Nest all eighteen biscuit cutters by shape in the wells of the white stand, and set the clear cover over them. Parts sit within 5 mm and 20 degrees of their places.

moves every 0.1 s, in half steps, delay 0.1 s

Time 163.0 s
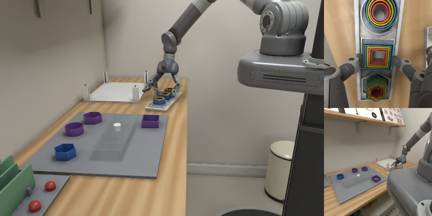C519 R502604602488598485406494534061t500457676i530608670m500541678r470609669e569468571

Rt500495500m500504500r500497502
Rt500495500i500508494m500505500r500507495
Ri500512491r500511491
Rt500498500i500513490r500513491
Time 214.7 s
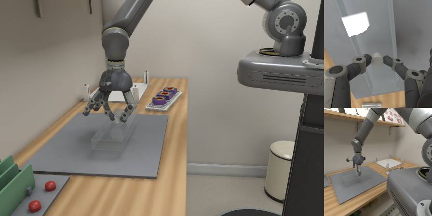C519 R456586488496600502407495537023t500475676i530612668m500520678r470609669e525444503

R537468587500506500500i500492505
R542486602500506500500r500496502e538480555
R542496605498506499500i500494503r500495503
R541498604498506499500r500494503
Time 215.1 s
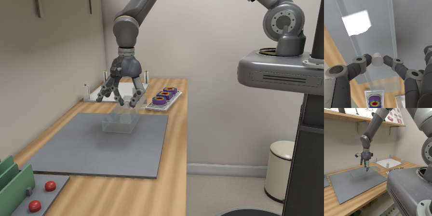C519 R465582509495600502409495541023t500475676i530604672m500521678r470605671e534439514

R542500602501506498500i500496502r500495503
R542498602501506498500i500496502r500496502
R542498602501506498500i500496502r500496502
R542498602500506500500
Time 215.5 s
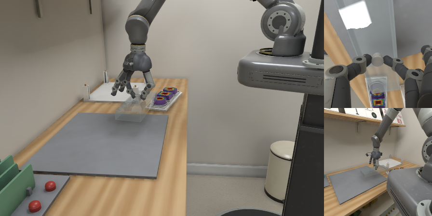C519 R474582532496600502411496545023t500475676i530598675m500521678r470600674e541438524

R542500602500506500500
R542498602501506498500i500498501r500497501
R542498602501506498500
R542498602502506501500
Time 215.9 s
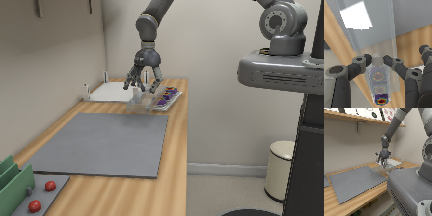C519 R483582555497600502413496549023t500475676i530596676m500521678r470596676e548438533

R543500603502506501500r500498501e535510549
R543498603500506500500
R542498602500506500500
R540498601500506500500
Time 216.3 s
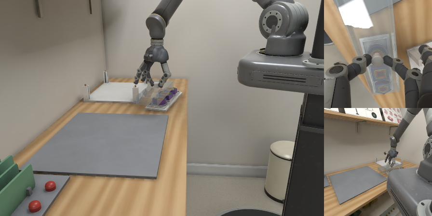C519 R491582575496600502415496552023t500475676i530596676m500521678r470595676e554440541

R539500598501506498500
R537504587
R529508573502504501500
R521516549502504501500
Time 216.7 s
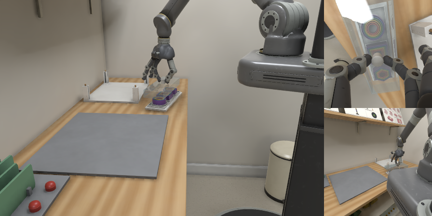C519 R500583597497600502417496556023t500475676i530596676m500521678r470594677e560446552

R510518525
R502512508
hold
R501498498
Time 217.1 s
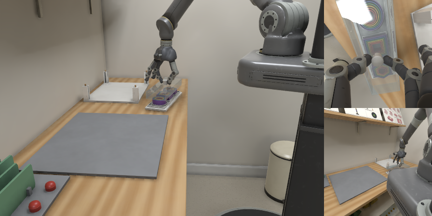C519 R502586600496600503418495556023t500475676i530596676m500521678r470594677e560448554

hold
hold
R498504499502500497500
R498512499502500494500
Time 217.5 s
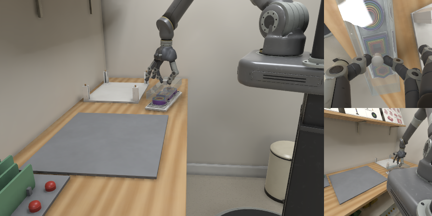C519 R502586600497600504417496556023t500475676i530596676m500521678r470594677e559448553

R498524499
R500530500501500498500
R500528500
R500522500
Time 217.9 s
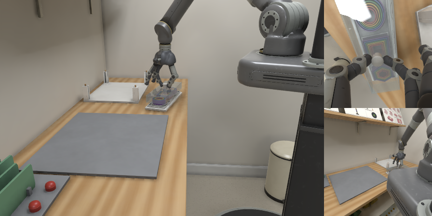C519 R501592600499600504417497556023t500475676i530596676m500521678r470594677e556452555

R500516500
R502512501
R500510500
R500508500
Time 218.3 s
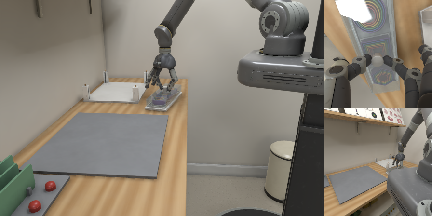C519 R502595600500600504417497556023t500475676i530596676m500521678r470594677e555453556

hold
hold
hold
hold
R501488498
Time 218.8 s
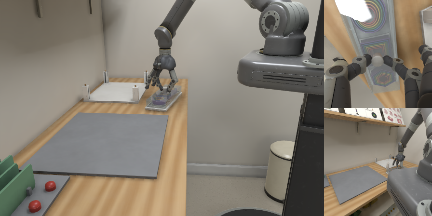C519 R501596600499600504417497556023t500475676i530596676m500521678r470594677e555454556

R501474498
R500462500
R500460500
R500464500
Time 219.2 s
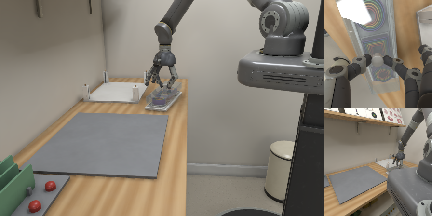C519 R501589600499600504417497556023t500475676i530596676m500521678r470594677e557450554

R500472500
R500484500
hold
hold
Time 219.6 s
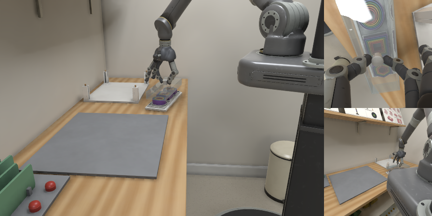C519 R502586600499600504417497556023t500475676i530596676m500521678r470594677e558448552

hold
R497504501497500498500
R496512502493500496500
R499524502
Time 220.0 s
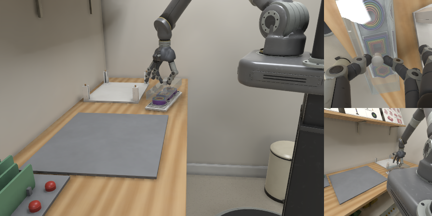C519 R501587600500600502417499556023t500475676i530596676m500521678r470594677e557449553

R499530502
R501528498
R500522500e500516512
R500518500
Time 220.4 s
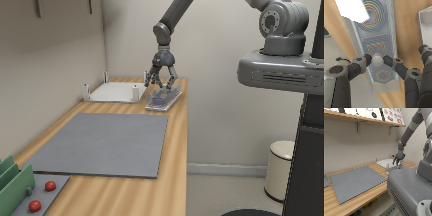C519 R501594600501600501417501556023t500475676i530596676m500521678r470594677e555454556

R502514501
R500508500
R499506497
hold
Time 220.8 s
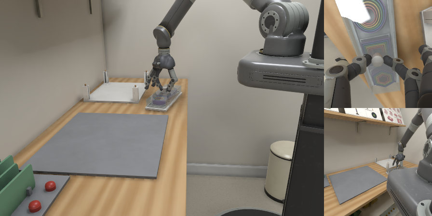C519 R501596600501600501417500556023t500475676i530596676m500521678r470594677e555456557

R500500500
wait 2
R500500500t500506498m500492498
Rt500502499m500497499
Rt500499500m500501500
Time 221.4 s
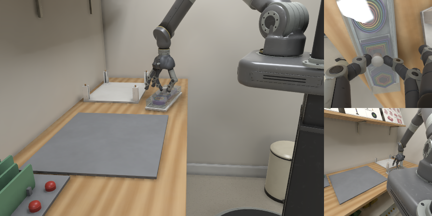C519 R501597601501600501417500556024t500474676i530596676m500521678r470594677e555456557

Rt500498500m500502500
Rt500497500m500503500
Rt500496500m500504500
Rt500488500i500514492m500513500r500515492
Rt500481500i500517490m500520500r500522487
Ri500518489m500519500r500523486
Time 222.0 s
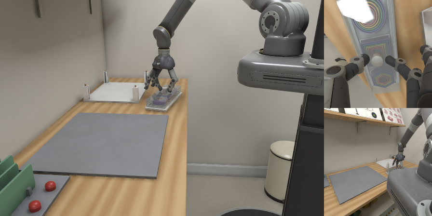C519 R501596600501600501417500556047t500463676i530605671m500533678r470606671e555456557

Ri500516489r500516489
Ri500513490r500510492
Rr500505495
Ri500505496r500503497
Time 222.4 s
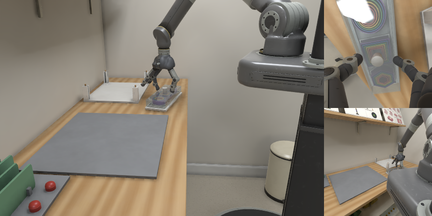C519 R501596600501600501417500556069t500453676i530622659m500545678r470621660e555456557

Rr500505496
Rr500503497
R500498500r500504496
R500496500
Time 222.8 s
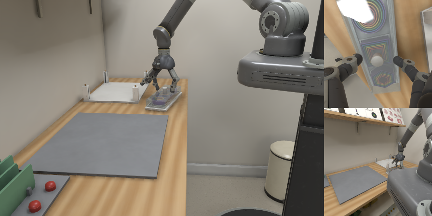C519 R501596600501600501417500556069t500453676i530625657m500545678r470623658e555456557

R501484498
R501470498
R503452495
R508436491
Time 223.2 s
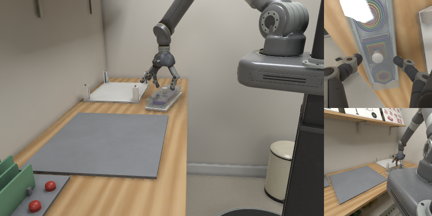C519 R501590600501600501417500556069t500453676i530625657m500545678r470625657e557452555

R515422484
R523416475
R531422463
R539432454
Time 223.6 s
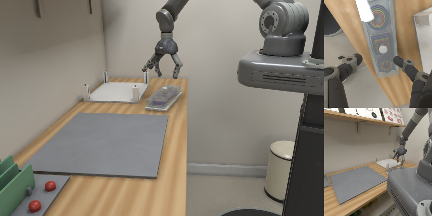C519 R505575596501600502417500556069t500453676i530625657m500545678r470625656e562442549

R541450450
R539468454
R530482464
R521490475
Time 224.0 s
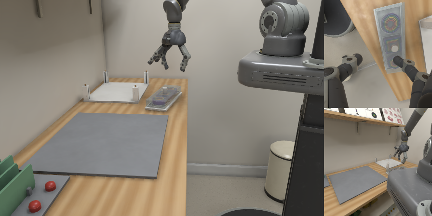C519 R514564585501600502417499556069t500453676i530625657m500545678r470625656e571429536

R511498486
hold
hold
hold
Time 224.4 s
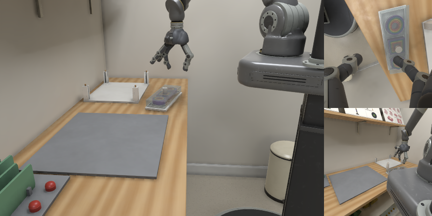C519 R516564583501600501417500556069t500453676i530625657m500545678r470625656e571428535

hold
hold
hold
hold
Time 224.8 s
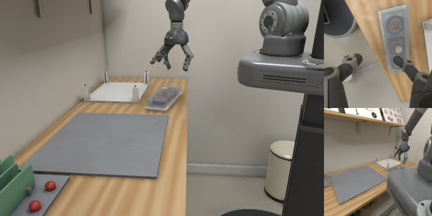C519 R516564583501600501417500556069t500453676i530625657m500545678r470625656e571429535

hold
hold
hold
hold
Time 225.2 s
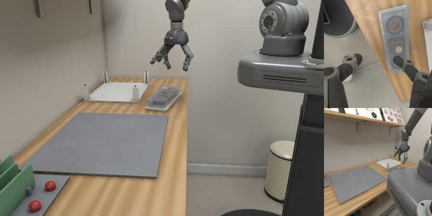C519 R516564583501600501417500556069t500453676i530625657m500545678r470625656e571429535

done
